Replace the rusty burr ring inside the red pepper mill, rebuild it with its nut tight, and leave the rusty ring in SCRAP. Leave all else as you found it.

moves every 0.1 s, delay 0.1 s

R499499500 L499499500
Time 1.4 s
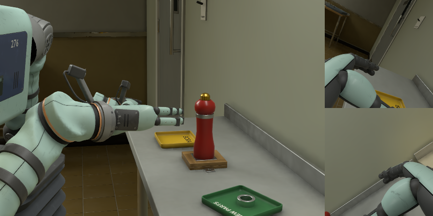C514 R498554454527514595596505472081t513490603i518589604m503590605e427582364 L489580571585526546547503412081t513510603i518411604m503411605e402595560

B500504503
B500514512
B500528524
R500498507 B499541535
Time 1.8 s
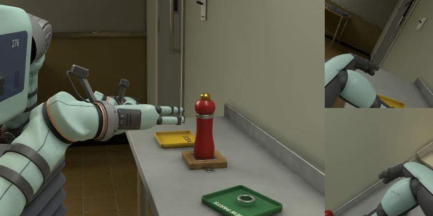C514 R498555458525513596597505474081t513490603i518589604m503590605e429582367 L487579575583526549550503413081t513510603i518411604m503411605e401595562

B499551544
B499557549
B498560551
B498559550
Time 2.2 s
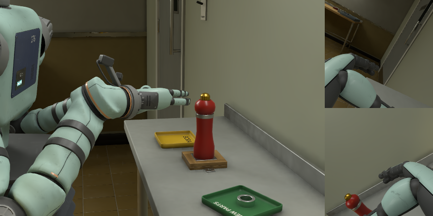C514 R502555498511514598599505488081t513490603i518589604m503590605e444582393 L474581612576527559561503421081t513510603i518411604m503411605e391595584

B498553546
B499545539
B499535530
B500522519
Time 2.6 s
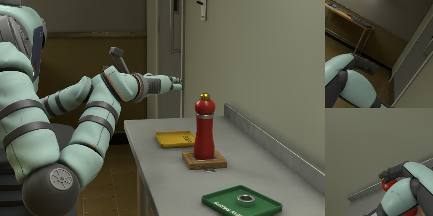C514 R499554534498514599600505501081t513490603i518589604m503590605e457582424 L457581643567527569571502430081t513510603i518411604m503411605e378595605

hold
hold
hold
hold
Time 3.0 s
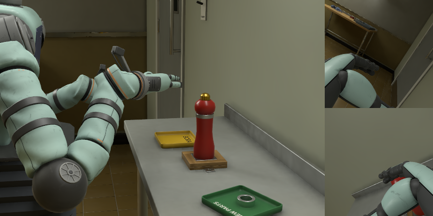C514 R499555538496514599600505503081t513490603i518589604m503590605e459581431 L454580647566526570572503431081t513510603i518411604m503411605e374595609

hold
hold
hold
hold
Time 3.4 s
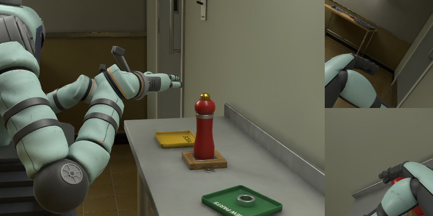C514 R499554539496514599600505503081t513490603i518589604m503590605e459582431 L454580647566527570572503431081t513510603i518411604m503411605e374595609

hold
L500497499501500499500
L502493501503501497500
L505485501507502493500e503500504
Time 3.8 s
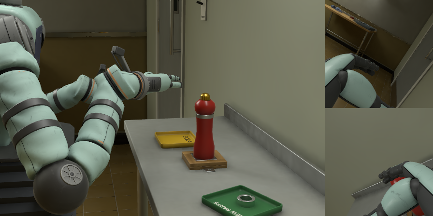C514 R499554538496514599600505503081t513490603i518589604m503590605e459582431 L454580647566525571572503431081t513510603i518411604m503411605e374595609

L509475500512504489500e505501503
L513465497517506485500e506500507
L517456493521509480500e508498511
L520449486524514476500e509498513
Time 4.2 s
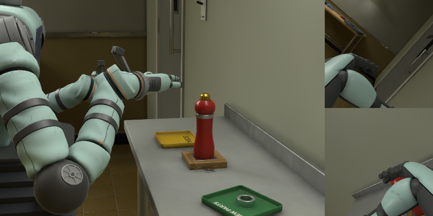C514 R499554538496514599600505503081t513490603i518589604m503590605e459582431 L460566646573497568568504427081t513510603i518411604m503411605e376595612

L522445477526520474500e511498515
L523445466527526474500e512497517
L524447455528532475500e513495519
L523453444528538478500e514494520
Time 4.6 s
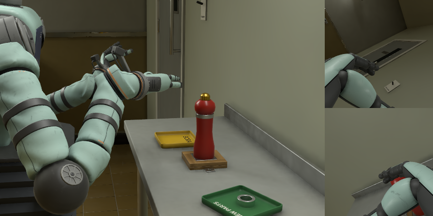C514 R499555538496514599600505503081t513490603i518589604m503590605e459582431 L470541633579447531544514411081t513510603i518411604m503410605e381595617

L522463435528543484500e514493520
L521476431526546492500e515491521
L520490430525547500500e515490522
L519505433523545509500e515489522
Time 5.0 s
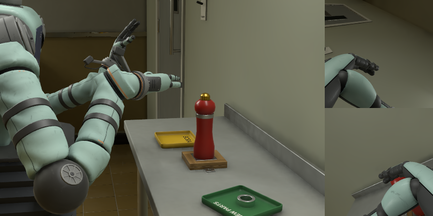C514 R499554538496514599600505503081t513490603i518589604m503590605e459582431 L480527602563434458489546412081t513510603i518411604m503410605e388592625

L520518441520541517500e515488522
L520527450518535524500e516487521
L520534462516527529500e515487520
L520538474514518531500e514487518
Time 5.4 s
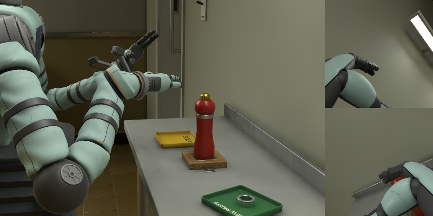C514 R499555538496514599600505503081t513490603i518589604m503590605e459581431 L489538576538466414432553449081t513510603i518411604m503410605e395588633

L520538485512511531500e513487516
L519536495510504530500e512488514
L518532503508499527500e510490512
L516526508506495522500e509491509
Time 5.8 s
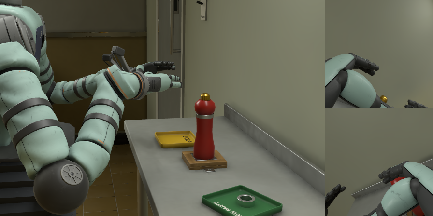C514 R499555538496514599600505503081t513490603i518589604m503590605e459582431 L498556571534497406409523466081t513510603i518411604m503410605e401583640

L513520509504494517500e508492507
L510515509503494513500e506494505
L506509507502495509500e505497503
L503504504501496505500e503498502
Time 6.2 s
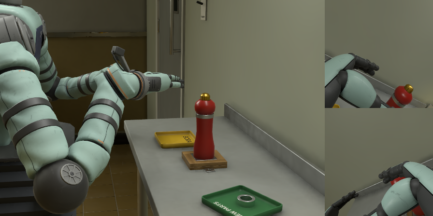C514 R499554538496514599600505503081t513490603i518589604m503590605e459581431 L504565575541510409409502459081t513510603i518411604m503410605e404580643

Le502499501
hold
L499498500
hold
hold
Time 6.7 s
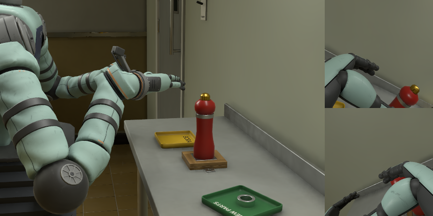C514 R499554538496514599600505503081t513490603i518589604m503590605e459582431 L504566576543512410410500457081t513510603i518411604m503410605e405579644

hold
L498498499
L498497499
hold
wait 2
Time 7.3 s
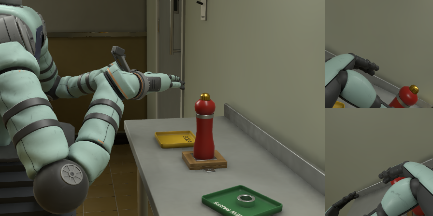C514 R499554538496514599600505503081t513490603i519589604m504590605e459582431 L504565576543512410410500457081t513510603i518411604m503410605e405579644

hold
Ri501500500
Rm501500500
Ri502500500m502500500
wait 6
Li501500500
Lm501500500
Li502500500m502500500
hold
hold
hold
hold
hold
R505496501493497497500t500505501i500492501m500494500 L502502498t500499500i500503501
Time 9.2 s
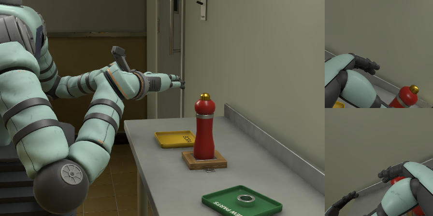C514 R499554538496514599600505503081t513490603i520589604m505590605e459582431 L504565576543512410410500457081t513510603i520411604m505410605e405579644

R512493503486495495500t500511501i500486501m500489500 L504505496t500489503i500508503m500506501
R516492503484494495500t500512501i500487500m500488500 L506505495t500498501i500503501m500502500
R515491503484494494500t500511500i500496500m500489500 L506505495t500499500m500503500
R514491503484494494500t500504500i500497500m500495500 L505505495
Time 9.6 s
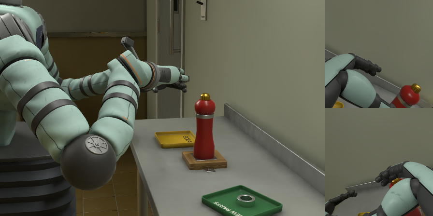C514 R504553540490533594599500510063t513501605i520575605m505578605e471570429 L507568574543512410410500457078t513506605i520417606m505414606e406581642

R514492503484494494500m500499500 L504505495
R514493503484494494500t500509500i500493500m500496500 L505506496
R513493503484494494500t500502500i500499500m500498500 L505506496
R513494503484494494500t500509500i500496500m500495500 L505505495
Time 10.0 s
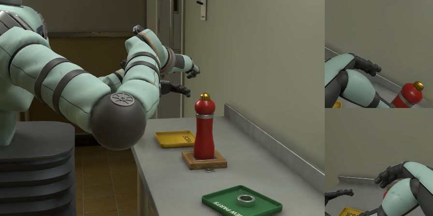C514 R511551541486556582598494520052t513507605i520571605m505573605e484553430 L509571572543512410410500457079t513507604i520416606m505414605e408583639

R512495503484494494500t500497500i500502500m500501500 L505505495
R511496503484494494500t500497500m500501500 L505505496
R510497503484495494500 L505505496
R509497504484495494500 L506505495
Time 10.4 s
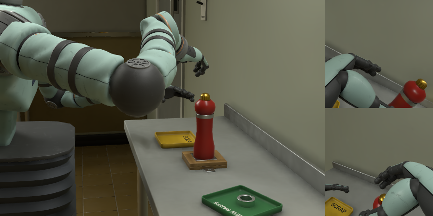C514 R516550542486575564595492531053t513507605i520572605m505573605e491540434 L512574570543512410410500457078t513506604i520416606m505414605e410585637

R509498504484494494500 L506505495
R509499504484494494500 L505505496
R509499504484494494500 L505506496
R509500504484494494500 L505506495
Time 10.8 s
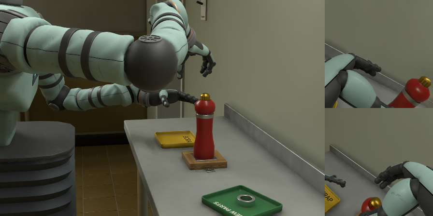C514 R521551543488590542591492541054t513506605i520573605m505573605e496531441 L515577569543512410410500457079t513507604i520416606m505414605e413586635

R509500503484494494500 L505505495
R509500503484494494500 L505504496
R509500504484494494500 L505505496
R509501504484495494500 L505506495
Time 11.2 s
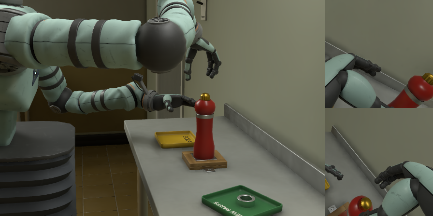C514 R526552544494598518586496551054t513506605i520573605m505573605e500524449 L518580567543512410410500457079t513507604i520416606m505414605e415588632

R508501503485495494500 L505505495
R504499502491497496500 L503502497
hold
hold
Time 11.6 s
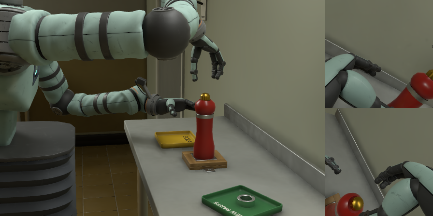C514 R529553545500600500582500557054t513506605i520573605m505573605e502519457 L520582565543512410410500457079t513507604i520416606m505414605e417589630

R499499499500500500500
R499499499
R499500500500501500500t500502500i500498500m500497500 L500499498t500496501m500502500
R499508500500508500500t500507500i500492500m500492500 L503499491t500490500i500505499m500508499
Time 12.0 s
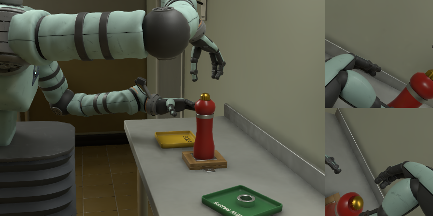C514 R529553545500600500582500557054t513506605i520573605m505573605e502519458 L520582565543512410410500457079t513507604i520416606m505414605e417589630

R499517500501515500500t500511500i500488500m500488500 L507500483t500488500i500508499m500512500
R499520499500517500500t500511500i500490500m500490500 L508501480t500494500i500508499m500506500
R499520499500518500500t500503500m500495500 L508502479t500496500i500502499m500505500
R499515500500518499500t500504500m500498500 L509501479m500501500
